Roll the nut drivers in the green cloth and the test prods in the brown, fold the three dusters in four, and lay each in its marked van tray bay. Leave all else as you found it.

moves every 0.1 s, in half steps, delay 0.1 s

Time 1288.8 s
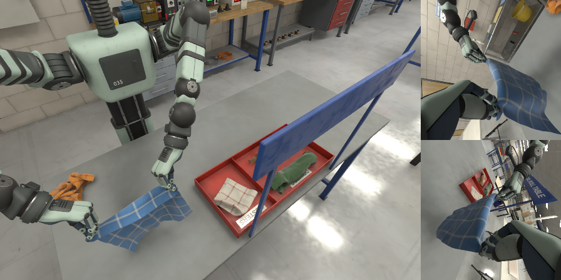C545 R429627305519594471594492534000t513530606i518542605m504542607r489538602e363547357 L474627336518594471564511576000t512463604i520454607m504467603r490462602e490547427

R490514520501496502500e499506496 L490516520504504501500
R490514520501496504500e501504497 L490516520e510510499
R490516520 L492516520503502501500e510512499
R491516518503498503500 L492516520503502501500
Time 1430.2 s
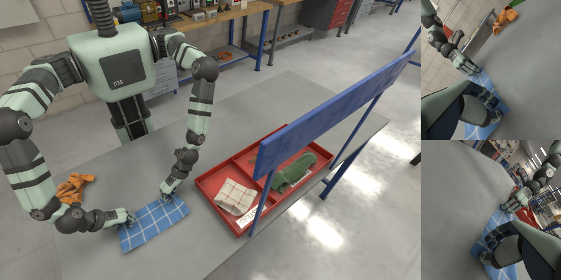C545 R423685333501600501583498556019t513524605i518559606m503552605r490551602e381580348 L461685362499600499578501563012t513473605i517445607m503452605r489453603e497584420

Rt500506500m500495500r500495500 Lt500494500m500506500r500506499
Rt500506500m500494500r500495500 L504508507t500494499m500501499r500505499
Rt500506499m500498499r500495500 Lt500492499
Rt500507499r500495500 Lt500492499
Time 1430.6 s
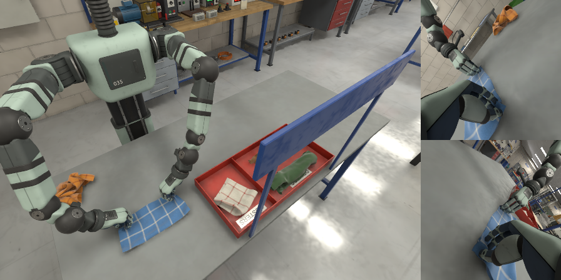C545 R422685333501600501583499556012t512529605i518558605m503548606r490545602e381580348 L461685363500600499578501563006t512470605i517447606m503455606r489459602e497584420

Rt500507499r500495500 Lt500495500r500499500
Rr500496500 Lt501488496i500508498m501505499r501498500
Rt501505500i499500500 Lt503477489i500514495m501508497
Rt501505500 L502506506t504470484i499518493m501511496
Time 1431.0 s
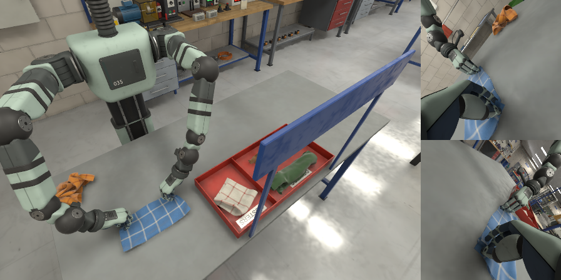C545 R422685333501600501583499556006t512535604i518558605m503549605r490539602e381580348 L462685363500600499578500563002t512466605i518449605m503454606r489458602e497584420

Rt501505500 Lm501511495r500501500
Rt501506499i500498500m500498500r500509500 Lt504472485
Rt502515493i500492498m500495498 L502508506
Rt503526488i500484496m501491497r500506500
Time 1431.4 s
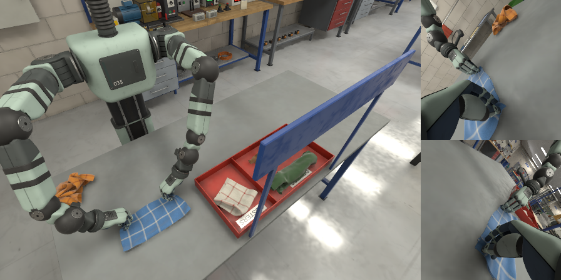C545 R422685333501600501583499556003t512538605i517558605m503549605r490540602e381580348 L462685363500600499578500563000t512465605i516450605m504454606r490459603e497584420

Rt504528486i500483495m501489496
hold
Rr500499500
Rt503526486
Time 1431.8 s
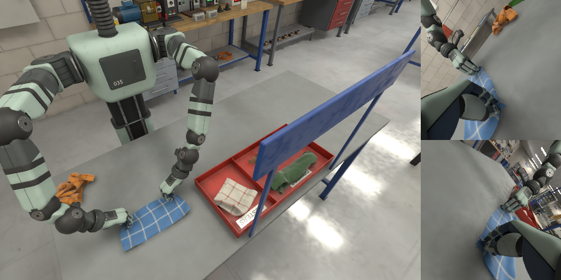C545 R422685333501600501583499556000t513542604i518554605m503548606r490546602e381580347 L462685363500600499578501563000t512465605i516450605m504454605r490459603e497584420

hold
Rm501489495
hold
R497506503
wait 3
R497504503
hold
hold
R497506503
hold
hold
R499492503499502503500 L501494504
R499478503499502504500 L501480504
R501470504 L503470501502498499500
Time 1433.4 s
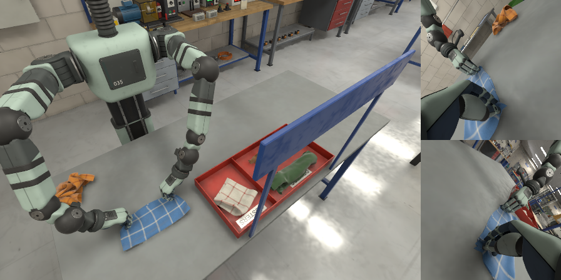C545 R422685333501600500583499555000t514542604i519554605m504548606r490545602e381579348 L462685363500600499578500563000t512465605i516450605m504454606r490459603e497583420

R501466504499502503500 L503466501
R499466504 L501466504
R501466504497502499500 L501468502
R501468502 L500468500497498499500
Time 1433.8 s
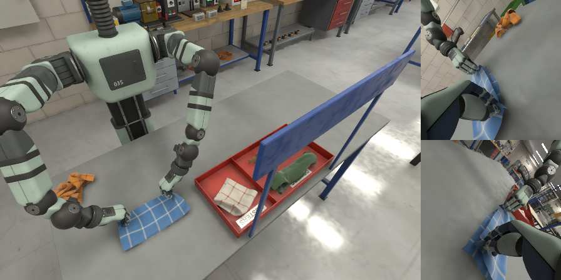C545 R422678333499600500584501554000t514542604i519554605m504548606r490545602e381572348 L462678363500600500577499563000t513464604i516450605m504454606r490459603e497577421

R500470500497502499500 L501470502
R501468502 L501468502497498499500
R501468502 L501468502
R501468502497500499500 L501468502497498499500
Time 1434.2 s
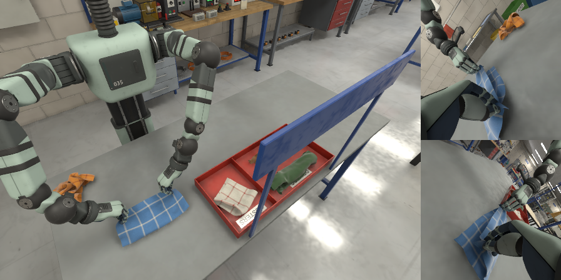C545 R423670333500600498585501553000t514542604i519553605m504549606r490545602e380565350 L462671362501600499576500564000t513464604i516450605m504454606r490459603e497570422

R503468501497502499500 L501468502
R501468502497502499500 L503470501
R501468502 L501470502499498498500
R501468502497502499500 L501468502497498499500
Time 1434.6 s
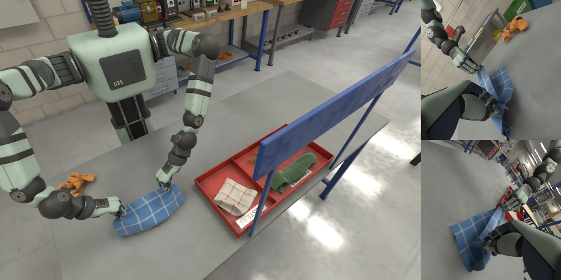C545 R423665333501600497585501552000t514542604i519553605m504549606r490545602e379560351 L462665362502600498576500565000t513464604i516450605m504454606r490459603e497566423

R501470502 L501470502497498499500
R501480504 L501482502
hold
L501498502
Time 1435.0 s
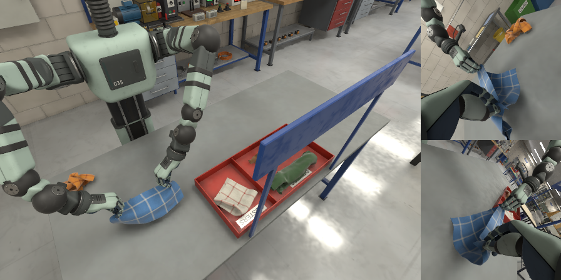C545 R423659333502600496586501552000t514542604i519553605m504549606r490545602e378556353 L462660362503600497575500566000t513464604i516450605m504454606r490459603e497561425

hold
hold
hold
hold
hold
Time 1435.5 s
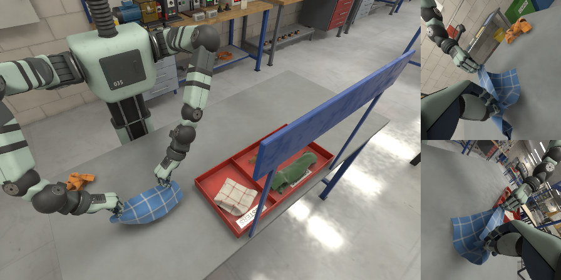C545 R423659333502600496586501552000t514542604i519553605m504549606r490545602e378556353 L462659361503600497575500566000t513464604i516450605m504454606r490459603e497561425

hold
R501484502497502499500 L501484502497500499500
R502468499497502497500 L503468501496498499500
R503462501497502497500 L503462501496496499500
R501462502497504497500 L503462501495496497500
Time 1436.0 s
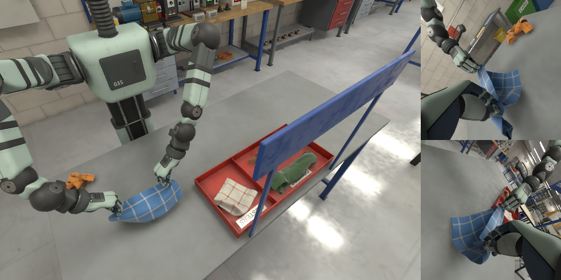C545 R423655332503600494586500551000t514542604i519553605m504549606r490545602e377552355 L462655361504600495574501567000t513464604i516450605m504454606r490459603e497557427

R503462501495504497500 L503464501
R502464499 L503464501497498499500e504482513
R502464499497502499500 L503464501497498499500
R502462499497504497500 L502462499495496497500
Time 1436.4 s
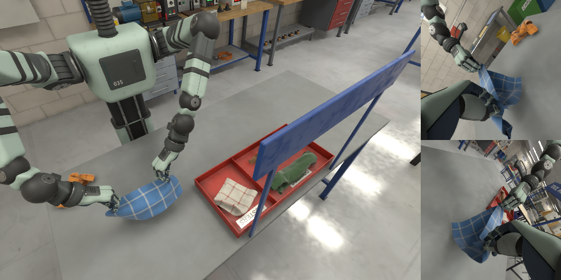C545 R424647331505600492587500549000t514542604i519553605m504549606r490545602e375546358 L463647361505600492573502568000t513464604i516450605m504454606r490459603e497552430

R502462499497504497500 L502462499
R501464502497502497500 L501462502496498499500
R503464501497502497500 L503464501496498499500
R503462501497504497500 L503462501495496497500
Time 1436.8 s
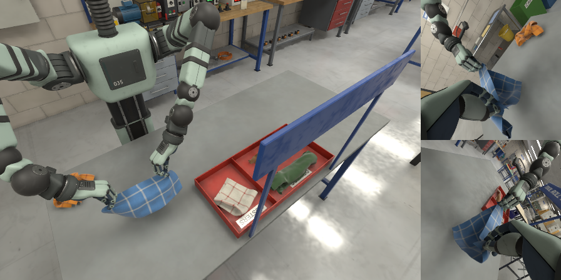C545 R424640331507599490588499547000t514542604i519553605m504549606r490545602e373542360 L463641360506599490572503569000t513464604i516450605m504454606r490459603e497548432

R501462502 L501462502
R499462503497502499500 L501464502497498499500
R501462502495502497500 L501464504497498499500
R501462504497502497500 L501462504495496497500
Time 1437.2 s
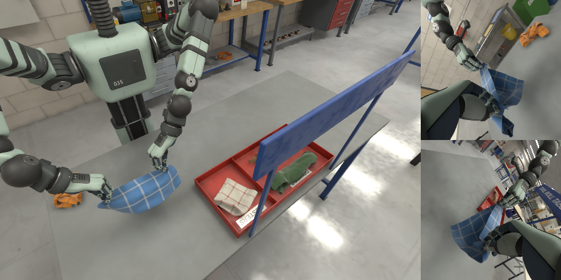C545 R424632330508599488589498545000t514542604i519553605m504549606r490545602e370537364 L463633359508599487570504571000t513464604i516451605m504454606r490459603e496543435

R499462504497504499500 L499462504
R499462504497504497500 L499462504497498499500
R501462504497502497500 L501462504497498499500
R501462504497502499500 L501464504496496499500
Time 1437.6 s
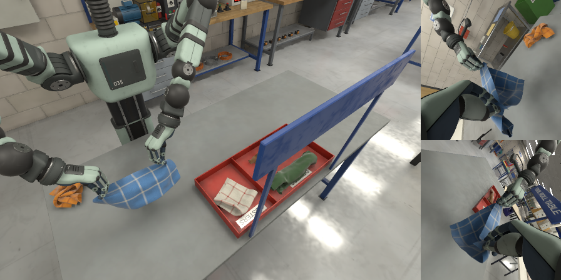C545 R424623331510598485590497543000t514542604i519553605m504549606r490545602e367532369 L463623360510598485569505572000t513464604i516451605m504454606r490459603e494537440

R499464503497502499500e483486514 L501464504495496497500
R499466504497502497500 L501466504
R499476503497502499500 L499476503
hold
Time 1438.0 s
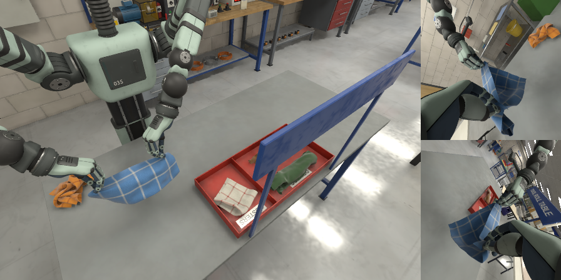C545 R424617331512598483591497541000t514542604i519553605m504549606r490545602e364529372 L464617360511598482568505574000t513464604i516451605m504454606r490459603e493533443

hold
hold
hold
hold
